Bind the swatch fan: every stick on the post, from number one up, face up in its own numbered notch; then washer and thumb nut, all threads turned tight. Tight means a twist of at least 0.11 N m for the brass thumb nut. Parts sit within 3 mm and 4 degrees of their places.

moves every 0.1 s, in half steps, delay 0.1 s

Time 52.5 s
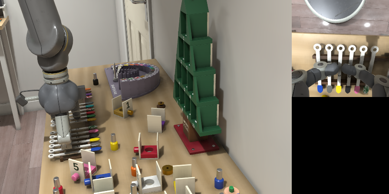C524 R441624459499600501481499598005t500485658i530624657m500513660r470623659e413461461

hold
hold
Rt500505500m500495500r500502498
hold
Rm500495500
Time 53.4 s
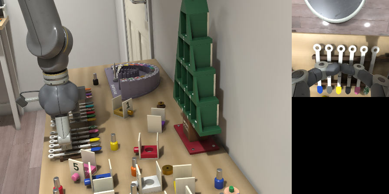C524 R441624459500600501480499598001t500486658i530624658m500511661r470621660e413460461

R500472500
R499468499
R499480501
hold
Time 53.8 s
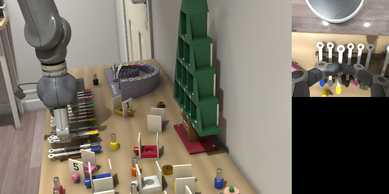C524 R440618459500600501480498598001t500486658i530623659m500510661r470620661e408456462

hold
hold
R501478507500496500500i500499501m500498498r500502498e478488515
R504454519500494500500t500502499i500496503m500496497r500499501
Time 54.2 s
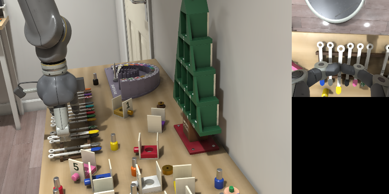C524 R441617460499600501479498598001t500486658i530622659m500510660r470619662e406455463

R510432546499488499500t500503499i500494505r500497502
R516424573499480499500i500494505r500496503
R521442601499474501500i500493505r500496503
R527470620499468501500i500495503r500494504
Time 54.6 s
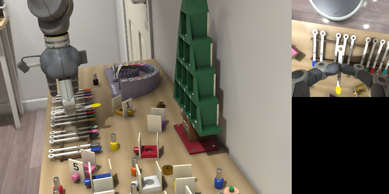C524 R444602475500600501466499594001t500486658i530615665m500510660r470615665e392449470

R529492628499464501500i500497502
R527500631500464500500t500503498i500495503r500496503e497532558
R525500630501464499500i500493504r500495503
R527500631501466499500
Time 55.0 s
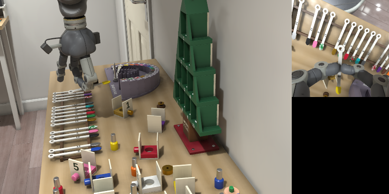C524 R449601500499600500444499583001t500486658i530610668m500510660r470610669e391454479

R528500630500466500500i500495503r500498501
R528500627500466500500i500496502r500498501
R528500630501464499500e512552549
R527500628501464499500e512558549
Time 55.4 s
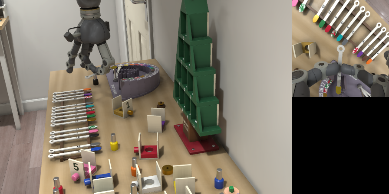C524 R455601529499600499424500565001t500486658i530603672m500510660r470606671e393463490

R527502628501466499500m500496498r500497501e517564547
R528500627501466499500e520572545
R527500617501468499500e519574537
R523500607503472500500e521580535
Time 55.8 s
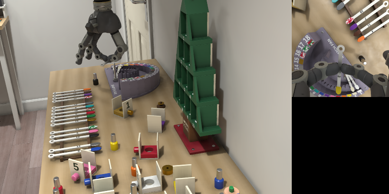C524 R462601560499600499408500540001t500486658i530602672m500510660r470602672e398483504

R521506593504474499500
R520516580503478497500
R514520556501486499500
R507520531501492499500
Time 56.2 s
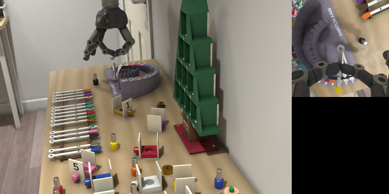C524 R465603577500600499403500525001t500486658i530602672m500510660r470602672e402498509

R505518512
R503516503
R500514500503500500500
R500512500
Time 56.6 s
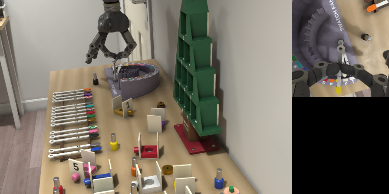C524 R466607579500600499403500523001t500486658i530602672m500510660r470602672e404506510

R501508499
R500506500
R500504500
R500502500
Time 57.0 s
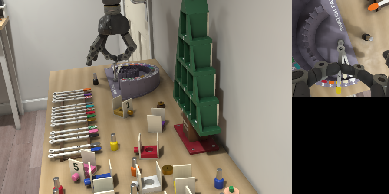C524 R466609579500600500403500523001t500486658i530602672m500510660r470602672e404506510

hold
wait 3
R499502499
hold
R500504500
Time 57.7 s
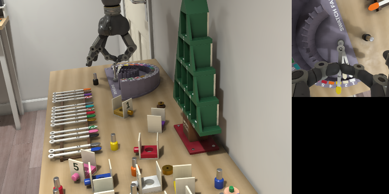C524 R466610579500600500403500523001t500486658i530602672m500510660r470602672e404506510

R500504500
R500504500
R500504500
hold
